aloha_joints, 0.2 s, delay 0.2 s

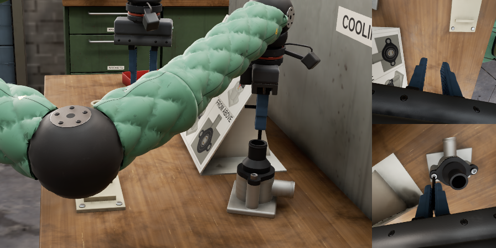R joints 81 54 -69 99 86 -103 -116, 804 -354 146, 0 0 -100, -35 -94 0, 6. L joints 101 8 -87 104 -78 91 -10, 598 -220 202, 0 0 -100, -96 26 0, 26. Torso joints 589. Base. Camera 367 -1386 543, 25 90 -34, 97 -26 4
[1.768, 0.146, -1.523, 1.808, -1.369, 1.597, -0.169, 0.23, 1.413, 0.939, -1.212, 1.726, 1.503, -1.805, -2.027, 0.05, 0.589, 0.000, 0.000, 0.000]

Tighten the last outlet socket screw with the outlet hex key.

[1.769, 0.146, -1.523, 1.808, -1.368, 1.597, -0.169, 0.23, 1.407, 0.941, -1.213, 1.727, 1.500, -1.800, -2.026, 0.00, 0.589, 0.000, 0.000, 0.000]
